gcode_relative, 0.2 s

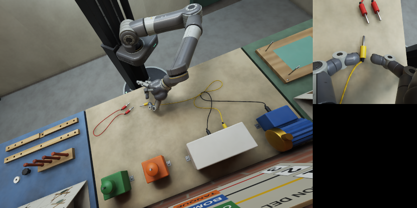R 368 -316 36, -50 -42 -76, -74 65 13, 21, tips 0 -23 157, 30 125 157, 0 21 160, -30 125 157. Base. Camera 687 -518 761, -33 26 -91, 85 50 -16

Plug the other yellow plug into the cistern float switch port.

G91 G1 X-5.4 Y-5.2 Z-15.2 A0.1 B0.1 C-0.3 S21.2
